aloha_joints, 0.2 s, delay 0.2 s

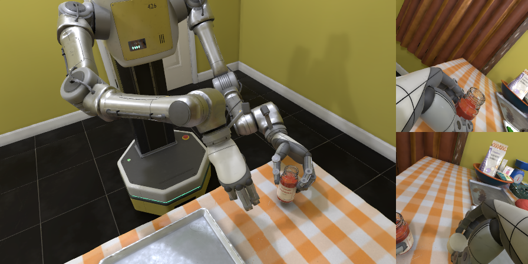R joints 71 24 -45 53 -141 66 -118, 849 -43 91, 10 26 -96, 94 -33 0, 31, tips 15 26 134, 26 73 136, 7 72 135, -11 45 62. L joints 36 6 -16 72 -1 -28 97, 860 82 67, 57 -76 -31, -80 -59 0, 35, tips 14 -25 134, 24 -76 135, 7 -77 135, -11 -74 131. Torso joints 611. Camera 1152 -303 598, -71 34 -62, 48 87 -7
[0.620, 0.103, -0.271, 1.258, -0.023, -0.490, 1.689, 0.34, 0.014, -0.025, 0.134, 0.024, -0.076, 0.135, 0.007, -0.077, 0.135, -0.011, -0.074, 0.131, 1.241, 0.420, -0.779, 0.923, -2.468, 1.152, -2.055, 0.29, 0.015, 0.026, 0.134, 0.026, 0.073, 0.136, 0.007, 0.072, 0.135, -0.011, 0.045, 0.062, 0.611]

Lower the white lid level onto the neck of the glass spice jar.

[0.492, 0.093, -0.320, 1.465, -0.036, -0.562, 1.676, 0.20, 0.019, -0.065, 0.118, 0.022, -0.052, 0.127, 0.007, -0.064, 0.131, -0.011, -0.068, 0.130, 1.276, 0.441, -0.701, 0.958, -2.257, 1.162, -2.421, 0.15, 0.019, 0.062, 0.121, 0.023, 0.053, 0.130, 0.006, 0.057, 0.129, -0.011, 0.047, 0.060, 0.611]
